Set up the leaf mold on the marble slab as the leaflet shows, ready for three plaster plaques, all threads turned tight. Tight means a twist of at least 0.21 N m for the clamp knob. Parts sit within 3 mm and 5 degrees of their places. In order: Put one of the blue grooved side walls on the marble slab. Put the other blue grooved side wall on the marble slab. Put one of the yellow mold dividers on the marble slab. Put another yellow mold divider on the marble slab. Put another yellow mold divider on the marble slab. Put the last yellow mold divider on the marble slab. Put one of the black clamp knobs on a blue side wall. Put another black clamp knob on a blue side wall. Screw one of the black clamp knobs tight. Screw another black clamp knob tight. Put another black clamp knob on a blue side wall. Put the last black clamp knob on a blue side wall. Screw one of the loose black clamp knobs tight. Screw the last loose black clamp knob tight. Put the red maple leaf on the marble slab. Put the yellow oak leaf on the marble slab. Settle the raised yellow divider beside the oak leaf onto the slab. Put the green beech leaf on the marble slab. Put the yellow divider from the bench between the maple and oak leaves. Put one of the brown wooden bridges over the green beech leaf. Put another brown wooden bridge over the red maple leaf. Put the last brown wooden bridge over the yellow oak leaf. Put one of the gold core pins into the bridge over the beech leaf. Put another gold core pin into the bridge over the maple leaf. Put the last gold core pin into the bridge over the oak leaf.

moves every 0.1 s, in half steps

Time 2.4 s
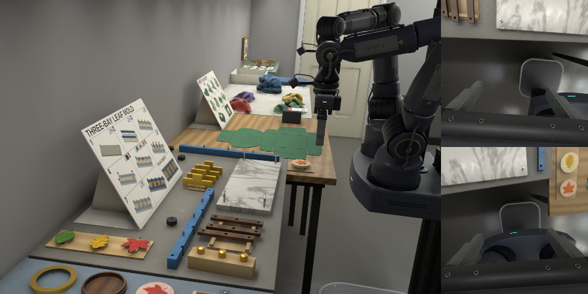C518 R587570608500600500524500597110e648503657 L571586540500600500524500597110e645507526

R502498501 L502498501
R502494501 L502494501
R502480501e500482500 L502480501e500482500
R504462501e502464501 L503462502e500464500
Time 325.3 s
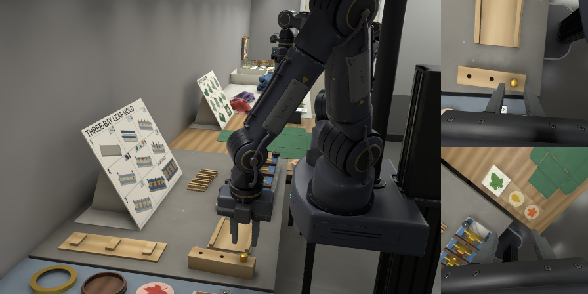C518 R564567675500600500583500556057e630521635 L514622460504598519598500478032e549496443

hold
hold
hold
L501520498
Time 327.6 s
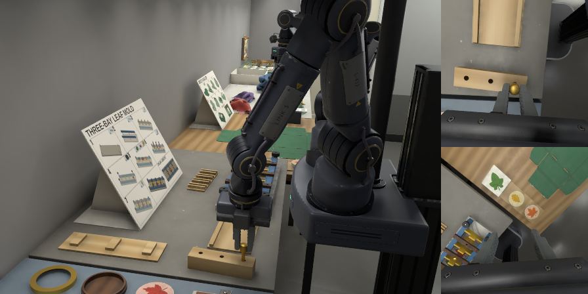C518 R564567675500600500583500556057e630521635 L514624460504598519598500478017e546498442

L506420528500506500500
L509440566500520500500
L513468602501534498500
L515490622501540498500
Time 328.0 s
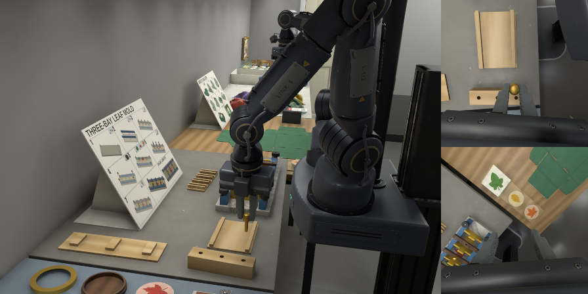C518 R564567675500600500583500556057e630521635 L516613476508598518593499463017e556493448

L518496629503540500500
L519500630502540501500
L519500630502540501500
L516500628503538500500
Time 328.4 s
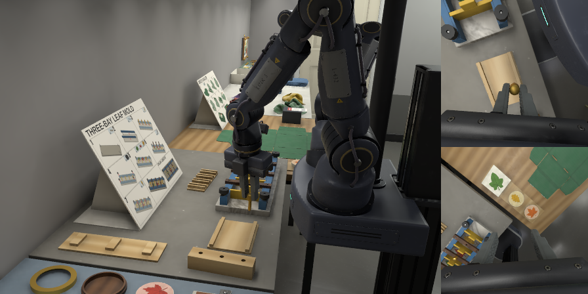C518 R564567675500600500583500556057e630521635 L520613502512598515578500438017e544494452

L516500628503538500500
L516500628501538498500
L516500630500540500500
L518500629502538501500
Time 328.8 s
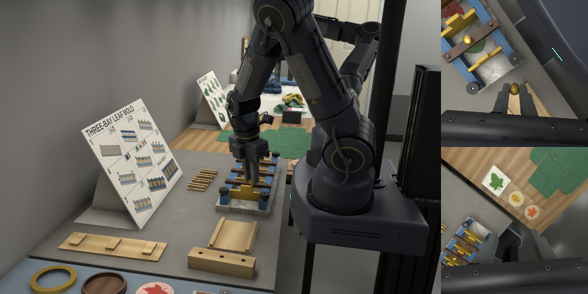C518 R564567675500600500583500556057e630521635 L524613529516598511558499419017e527499467

L517500626503538500500
L516498625503538500500
L516498628503540500500
L517500623502538501500
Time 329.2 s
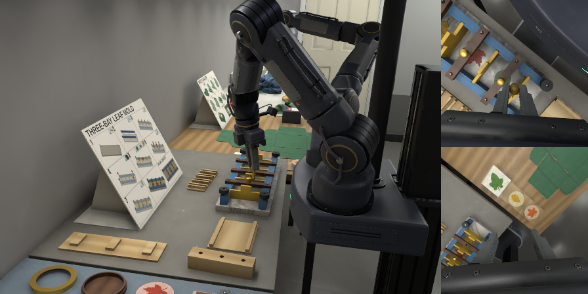C518 R564567675500600500583500556057e630521635 L527613555519598507534500406017e517506487

L517500623500538500500
L517498626500538500500e491546611
L516498625502538501500
L516498625502538501500
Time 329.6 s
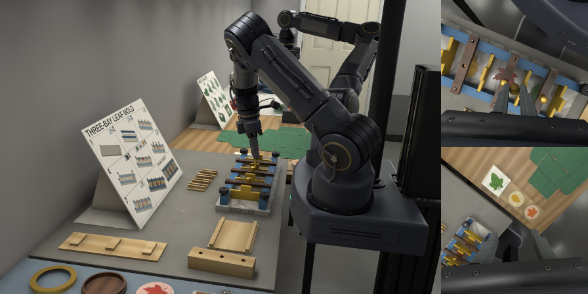C518 R564567675500600500583500556057e630521635 L531613581520598501507499400017e515516510

L516500625502538501500
L515502619503540500500
L513506602503536500500
L508516573502524501500
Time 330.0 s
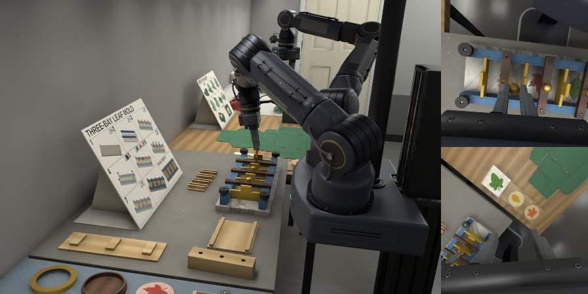C518 R564567675500600500583500556057e630520635 L534614604520598496480500402017e518529531

L506524543502510501500
L502518517
hold
hold
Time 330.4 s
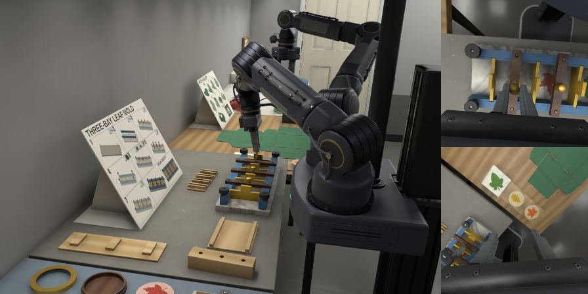C518 R564567675500600500583500556057e630520634 L534618608519598496478500402017e521534536

hold
L501500498
hold
hold
L502500497
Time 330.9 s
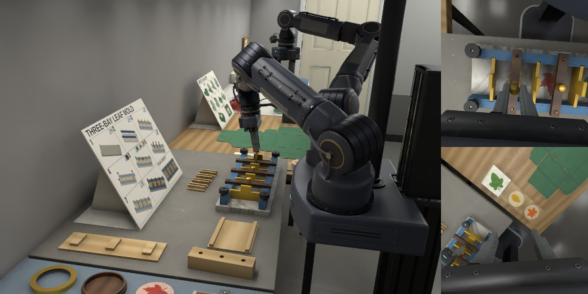C518 R564567675500600500583500556057e630520635 L534618608519598496479500402017e521534536

L502502497
L501506496
L500510497
L501512498
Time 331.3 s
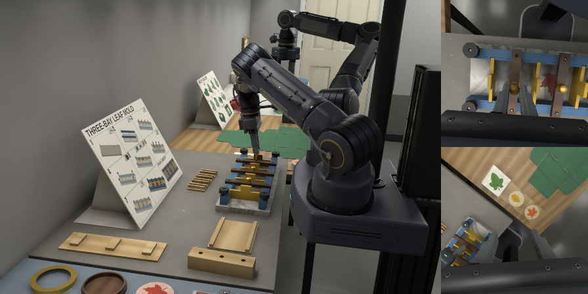C518 R564567675500600500583500556057e630520635 L534619608519598496479500402017e520535537

L501510498
L502508497
L502508497
L501510498
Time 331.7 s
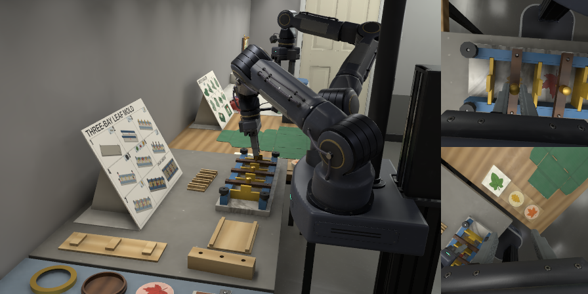C518 R564567675500600500583500556057e630520635 L534622608520598496479500402017e520536537

L501510498
L501510498
L502510497
L501510496
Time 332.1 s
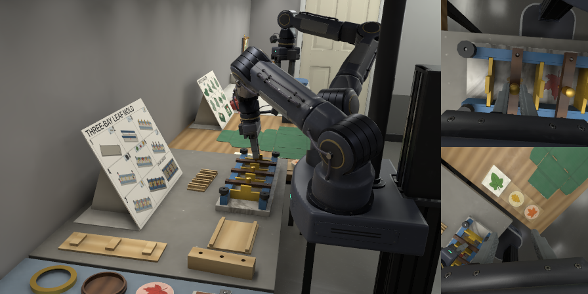C518 R564567675500600500583500556057e630520635 L534624608520598496479500402017e520537538

L500510497
L501510498
L501506498
hold
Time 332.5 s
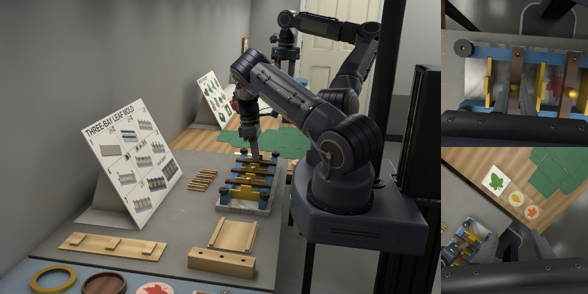C518 R564567675500600500583500556057e630520635 L534626608519598496479500402017e520539538

hold
hold
hold
L502498497
L504498495
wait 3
L501498498500500500510
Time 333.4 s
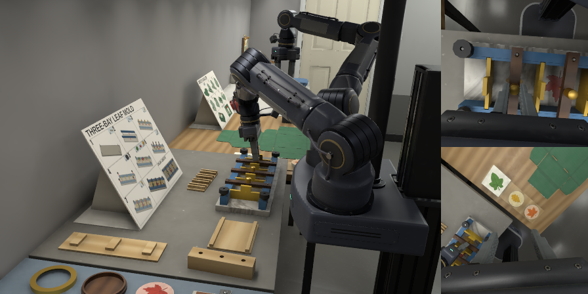C518 R564567675500600500583500556057e630520635 L534626608519598496479500402017e520538538

L501498498500500500509
hold
hold
hold
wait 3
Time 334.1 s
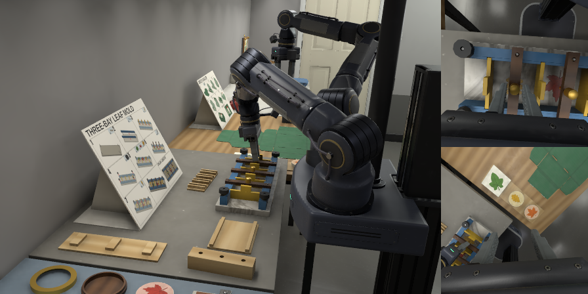C518 R564567675500600500583500556057e630520635 L534626608520598496479500402026e520538538

L502468497
L501436496502500501534
L499410489502500507500
L495402481502498514500
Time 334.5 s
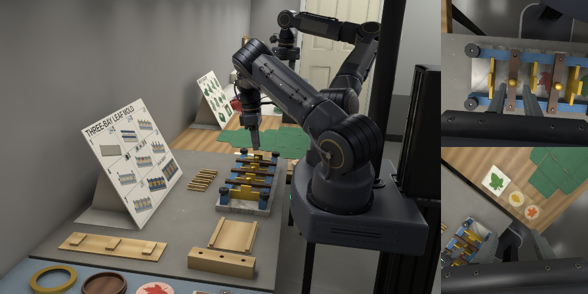C518 R564567675500600500583500556057e630520635 L534613607516599497479500402035e521532535

L491396473504498521500
L491400470504498524500
L491416473502498520500
L493438479502498514500
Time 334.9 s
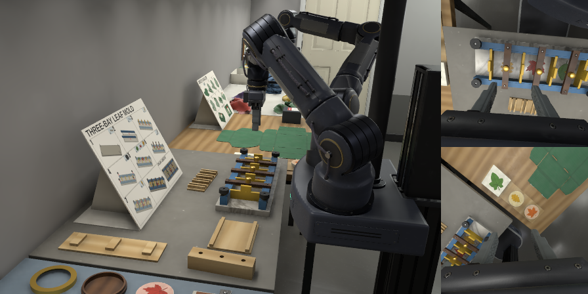C518 R564567675500600500583500556057e630520635 L532595602502600499481500402060e526517527

L497468488502498507500
hold
hold
hold
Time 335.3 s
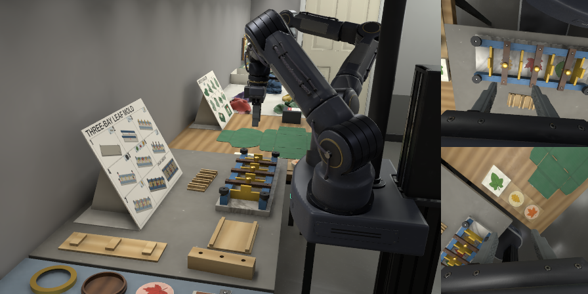C518 R564567675500600500583500556057e630520635 L531592601500600500481500402060e527514524

hold
hold
hold
hold
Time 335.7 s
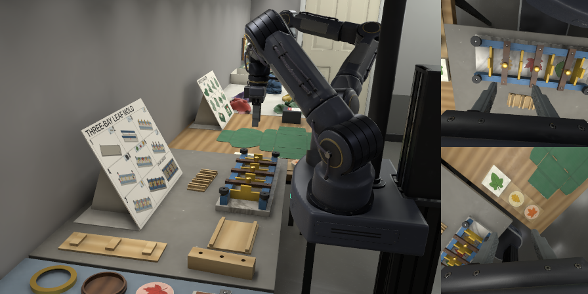C518 R564567675500600500583500556057e630520635 L531592601500600500481500402060e527514524

hold
hold
hold
hold
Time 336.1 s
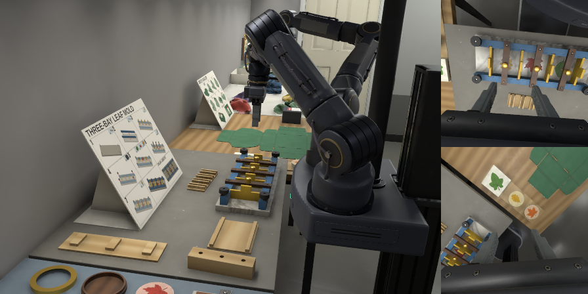C518 R564567675500600500583500556057e630520635 L531592601500600500481500402060e527514524

done
